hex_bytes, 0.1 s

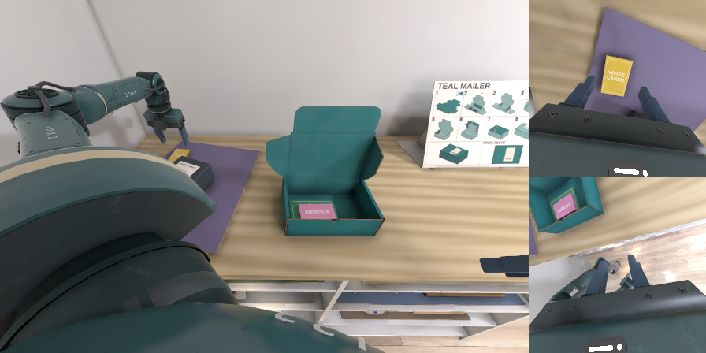R 368 312 143, -25 89 37, 96 28 -2, 36. L -330 390 647, 0 99 15, 99 2 -11, 77. Base. Head 47 41. Camera 479, 0 66 75, 100 0 0

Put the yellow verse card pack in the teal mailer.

800800800800800800AD17CD7F88F08057FF7E442E800800800800800
